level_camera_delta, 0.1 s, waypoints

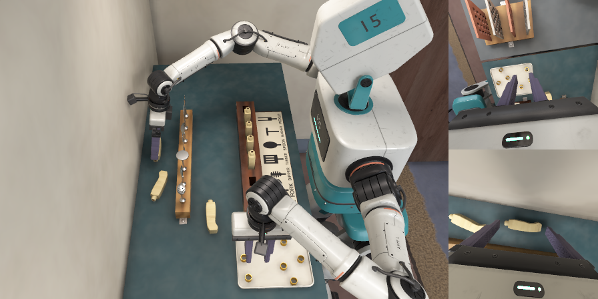R -236 1058 964, -17 98 -1, -5 0 100, 128. L 82 927 468, 0 100 0, -100 0 -3, 32. Base. Camera 1106, 0 75 66, 100 0 0

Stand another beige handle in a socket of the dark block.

R500511500500500499500 L500500500500501500500 B500500500
